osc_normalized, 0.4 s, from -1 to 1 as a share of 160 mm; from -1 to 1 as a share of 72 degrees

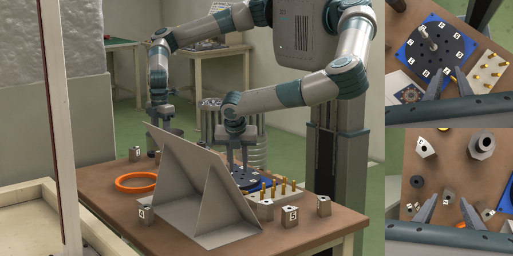R 559 -262 79, 0 0 -100, -9 100 0, 60. L 503 148 96, -29 -30 -91, -72 69 0, 32. Base. Camera 1532 1497 725, -51 -81 -28, -84 54 -3

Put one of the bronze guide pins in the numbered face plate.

[0.000, 0.002, 0.001, 0.000, 0.000, 0.000, 0.06, 0.002, 0.083, -0.045, -0.124, 0.084, 0.175, 0.50, 0.000, 0.000, 0.000]
